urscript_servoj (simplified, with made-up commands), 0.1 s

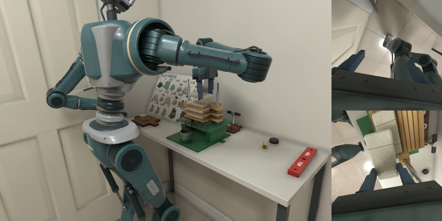R joints 67 52 -67 130 -98 103 -12, 341 -187 1009, 0 -1 -100, 100 -7 0, 54. L joints -49 19 2 124 -159 76 -156, 119 270 716, -3 -11 -99, 29 -95 9, 110. Torso joints 453. Base. Camera -377 -803 1239, 59 75 -30, 77 -63 -7
right: servoj([1.1712, 0.9093, -1.1655, 2.2650, -1.7049, 1.7966, -0.2057])
right: rq_move(131)
left: servoj([-0.8483, 0.3327, 0.0432, 2.1694, -2.7686, 1.3238, -2.7216])
left: rq_move(0)
set_torso([0.453])
set_base([0.000, 0.000, 0.0000])

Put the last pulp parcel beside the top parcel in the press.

right: servoj([1.2633, 0.7680, -1.2635, 2.0889, -1.7180, 1.7660, -0.2806])
right: rq_move(137)
left: servoj([-0.8493, 0.3331, 0.0441, 2.1712, -2.7673, 1.3246, -2.7217])
